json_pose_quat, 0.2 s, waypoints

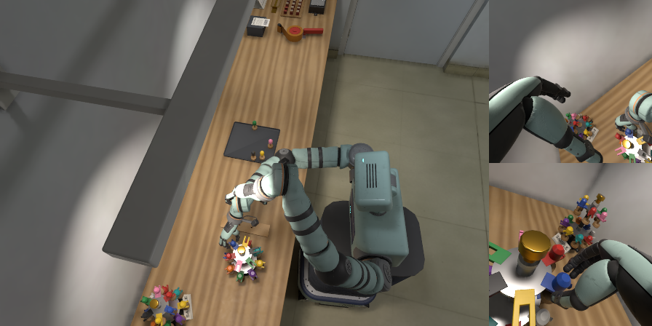R 566 124 220, -17 20 -96, 75 67 0, 31, tips 13 17 105, 18 61 106, 3 61 105. L 487 113 641, 0 0 -100, -100 0 0, 81, tips 13 10 103, 18 -89 104, 3 -90 105. Base. Camera 405 470 1498, 11 -49 -87, -99 -11 -6
{"right": {"position": [0.566, 0.124, 0.220], "rotation": [0.121, -0.404, -0.905, -0.055], "gripper": 0.031, "thumb": [0.013, 0.017, 0.105], "index": [0.018, 0.061, 0.106], "middle": [0.003, 0.061, 0.105]}, "left": {"position": [0.487, 0.113, 0.641], "rotation": [0.000, -0.707, 0.707, 0.000], "gripper": 0.081, "thumb": [0.013, 0.010, 0.103], "index": [0.018, -0.089, 0.104], "middle": [0.003, -0.090, 0.105]}, "base": [0.000, 0.000, 0.000]}

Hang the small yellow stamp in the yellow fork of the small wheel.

{"right": {"position": [0.579, 0.104, 0.230], "rotation": [0.121, -0.412, -0.901, -0.056], "gripper": 0.032, "thumb": [0.012, 0.017, 0.105]}}
